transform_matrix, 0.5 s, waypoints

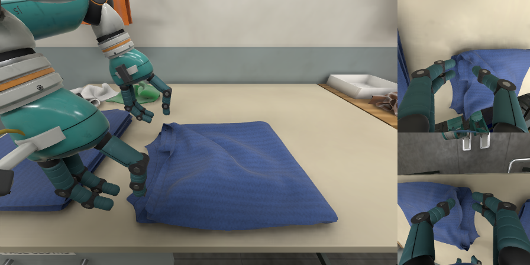R 334 108 859, 0 -30 -95, 0 95 -30, 31, tips 0 -25 145, 12 23 147, -12 23 146. L 560 107 863, 8 -32 -95, -2 -95 32, 31, tips 0 25 146, 12 -23 147, -12 -23 147. Base. Head 0 35. Camera 196 0 1059, 81 0 -58, 0 -100 0
right matrix: -1.000 -0.003 -0.002 0.334 -0.002 0.955 -0.297 0.108 0.002 -0.297 -0.955 0.859; gripper: 0.031; thumb: 0.000 -0.025 0.145; index: 0.012 0.023 0.147; middle: -0.012 0.023 0.146
left matrix: 0.997 -0.023 0.076 0.560 0.002 -0.949 -0.317 0.107 0.079 0.316 -0.946 0.863; gripper: 0.031; thumb: 0.000 0.025 0.146; index: 0.012 -0.023 0.147; middle: -0.012 -0.023 0.147
base: 0.000 0.000 0.000
head: -0.001 0.619

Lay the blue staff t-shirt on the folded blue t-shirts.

right matrix: -1.000 0.003 -0.001 0.336 0.003 0.995 -0.098 0.091 0.001 -0.098 -0.995 0.897; gripper: 0.033; index: 0.012 0.024 0.147; middle: -0.012 0.024 0.146
left matrix: 0.995 -0.018 0.103 0.555 -0.006 -0.993 -0.114 0.100 0.105 0.113 -0.988 0.902; gripper: 0.033; index: 0.012 -0.024 0.147; middle: -0.012 -0.024 0.147
